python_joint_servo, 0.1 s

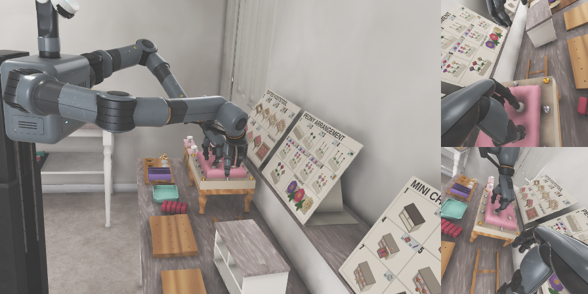R joints 81 39 -74 75 108 -54 -31, 652 12 277, -1 0 -100, 23 97 0, 76, tips 17 1 124, 28 93 125, 6 93 125, -13 40 66. L joints 84 84 -109 115 70 -29 25, 565 276 197, -7 13 -99, -83 54 13, 17, tips 17 -23 123, 26 -70 125, 6 -44 74, -13 -40 66. Torso joints 743. Base. Camera 677 -1238 759, -5 95 -32, 99 8 8
right.servo_j([1.410, 0.680, -1.289, 1.315, 1.877, -0.939, -0.548])
right.gripper.move(0.076)
right.move_thumb(0.017, 0.001, 0.124)
right.move_index(0.028, 0.093, 0.125)
right.move_middle(0.006, 0.093, 0.125)
right.move_ring(-0.013, 0.040, 0.066)
left.servo_j([1.473, 1.461, -1.906, 2.005, 1.229, -0.511, 0.444])
left.gripper.move(0.017)
left.move_thumb(0.017, -0.023, 0.123)
left.move_index(0.026, -0.070, 0.125)
left.move_middle(0.006, -0.044, 0.074)
left.move_ring(-0.013, -0.040, 0.066)
torso.move(0.743)
base.move(0.000, 0.000, 0.000)

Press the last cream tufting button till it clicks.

right.servo_j([1.411, 0.674, -1.288, 1.306, 1.878, -0.941, -0.551])
right.move_thumb(0.018, 0.001, 0.124)
left.servo_j([1.444, 1.439, -1.908, 1.983, 1.196, -0.491, 0.467])
left.move_thumb(0.018, -0.023, 0.124)
left.move_index(0.026, -0.069, 0.125)
